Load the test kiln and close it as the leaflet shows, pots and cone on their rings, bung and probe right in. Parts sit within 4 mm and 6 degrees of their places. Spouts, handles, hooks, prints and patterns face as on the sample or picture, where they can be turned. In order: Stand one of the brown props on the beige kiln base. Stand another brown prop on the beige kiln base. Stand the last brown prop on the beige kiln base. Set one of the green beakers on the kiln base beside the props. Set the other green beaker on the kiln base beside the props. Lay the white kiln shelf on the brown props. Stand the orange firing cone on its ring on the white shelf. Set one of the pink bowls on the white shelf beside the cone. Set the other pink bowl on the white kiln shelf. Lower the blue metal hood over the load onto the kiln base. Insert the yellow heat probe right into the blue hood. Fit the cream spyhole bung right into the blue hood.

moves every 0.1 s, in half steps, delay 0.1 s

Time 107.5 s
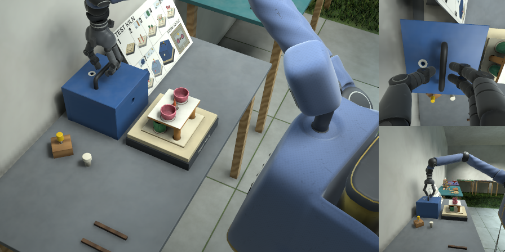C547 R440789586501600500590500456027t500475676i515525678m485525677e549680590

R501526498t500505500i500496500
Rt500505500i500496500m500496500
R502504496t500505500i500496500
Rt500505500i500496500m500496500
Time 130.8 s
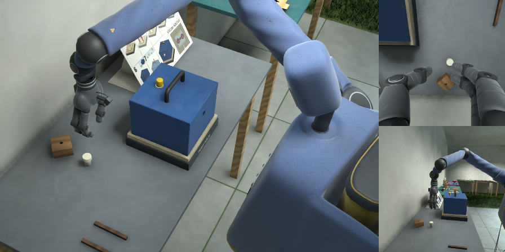C547 R437800523501600500452501413045t500466677i515533678m485533678e533675568

R467588474
R481574484
R492556493
R499532497
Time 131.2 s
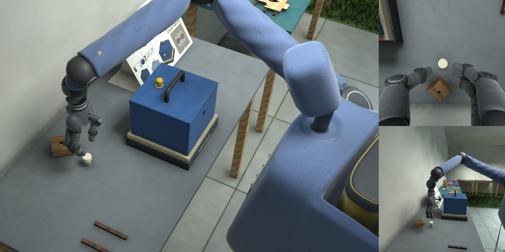C547 R431817518501600500451501413045t500466677i515533678m485533678e522688565

R501512498
hold
R503502499
hold
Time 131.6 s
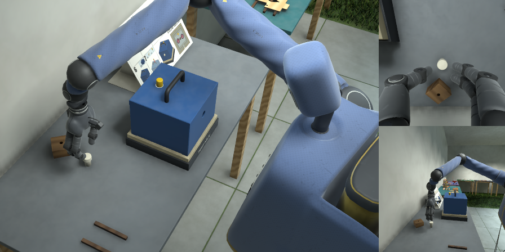C547 R430820518500600500451500413045t500466677i515533678m485533678e521691565

R501506498
R501512498
R501520498t500506500i500495500m500494500
R500528500
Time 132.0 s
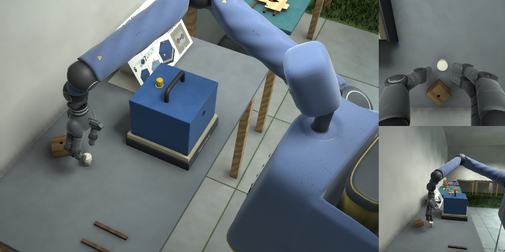C547 R431821518500600500451500413044t500466677i515533678m485533678e521692566

R500534500t500506500i500495500m500494500e490516498
R501534498t500506500i500495500m500494500
R502528496t500506500i500495500m500494500
R501520498t500506500i500495500m500494500
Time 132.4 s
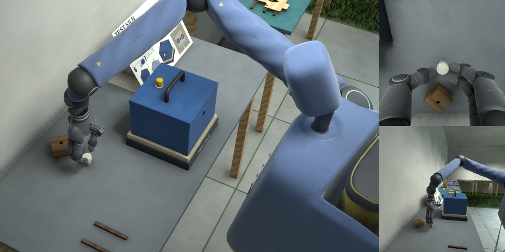C547 R430828518500600500451500413029t500474677i515526678m485525678e519695566

R500512500t500506500i500495500m500494500
Rt500501500i500495500m500494500
Rt500505498i500497499m500496499
Rt500514494i500492497m500491496
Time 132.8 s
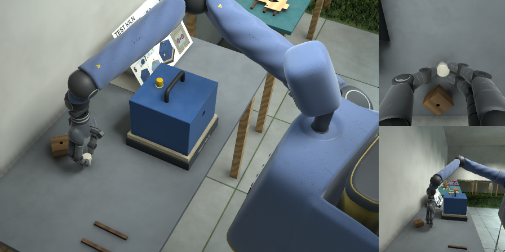C547 R430830518500600500451500413022t500477678i515522678m485520679e518697566

Rt500522491i500487495m500486494
R501496498t500522490i500485494m500484493
R503484499i500484494
R503474499500496500500t500521491
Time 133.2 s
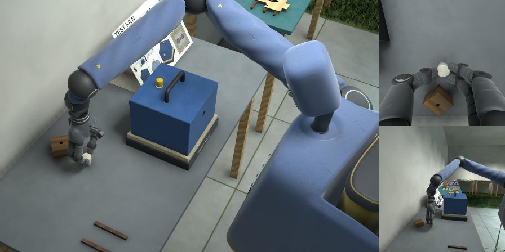C547 R430830518500600500451500413019t500480676i515522678m485520678e519697566

R501472498500488500500
R503468499500480500500
R507460503500474500500
R510452508502470501500e521454491
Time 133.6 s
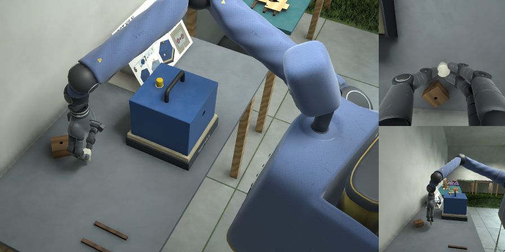C547 R431823518500600500461500408019t500480676i515522678m485520678e521692565

R511450511502466501500e522450489
R511448511500466500500e523452490
R509450510500466500500
R511452509500468500500
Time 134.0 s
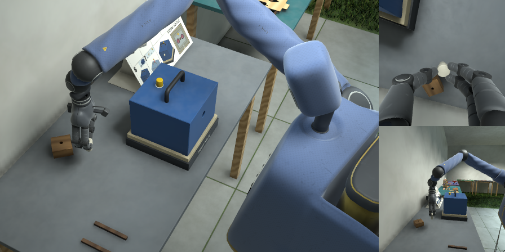C547 R433811521500600500485500401019t500480676i515522678m485520678e526681564

R510454508500470500500
R508464507501476498500
R505476504501484498500
R504486502500490500500
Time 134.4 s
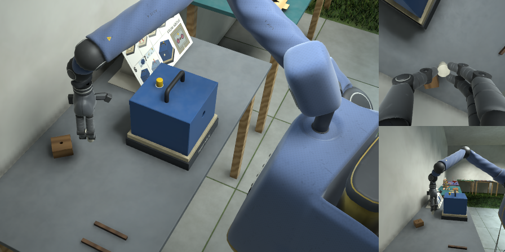C547 R435802523500600500505501400019t500480676i515522678m485520678e531673563

hold
R501500498
hold
hold
hold
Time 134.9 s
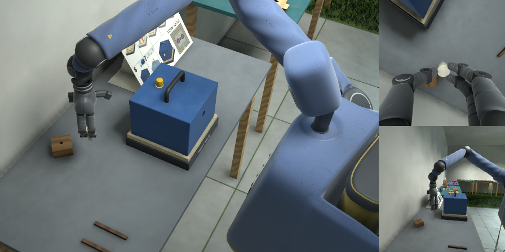C547 R435801524500600500509500400019t500480676i515522678m485520678e532672562

hold
B495499500
B485496500
B475493500
B465491500
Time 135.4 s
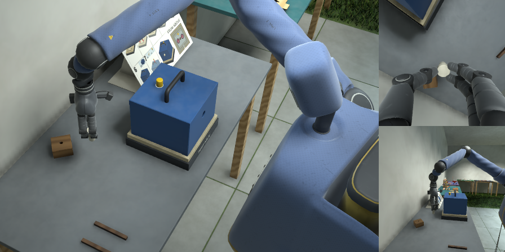C547 R437802522500600500508500400019t500480676i515522678m485520678e535672561

B456489500
B450487500
B443485500
B439483500
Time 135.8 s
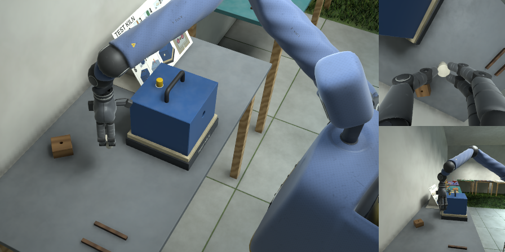C547 R454801514500600500508500400019t500480676i515522678m485520678e551672553

B436483500
B435483500
B436483500
B439483500
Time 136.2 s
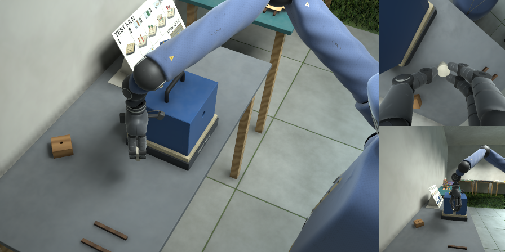C547 R480801501500600500508500400019t500480676i515522678m485520678e577672540

B443485500
B449487500
B456488500
B465490500
